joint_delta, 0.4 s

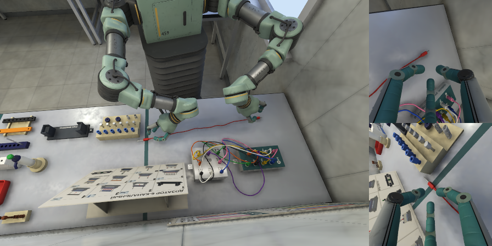R joints 88 15 -116 91 133 -139 44, 479 -213 57, -3 -71 -70, 3 70 -71, 28, tips 0 -22 146, 19 11 147, -19 11 147. L joints 94 26 -111 93 124 -133 22, 534 268 113, 5 63 -78, 4 78 63, 27, tips 0 21 146, 19 -11 147, -19 -11 146. Torso joints 350. Base. Camera 819 -153 777, -44 12 -89, 28 96 0

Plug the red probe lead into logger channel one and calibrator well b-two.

R489506502499484503498501t500500500i500500500m500501500 L429503462506423497532501t500500500i500500500m499500500 T503 B500500500
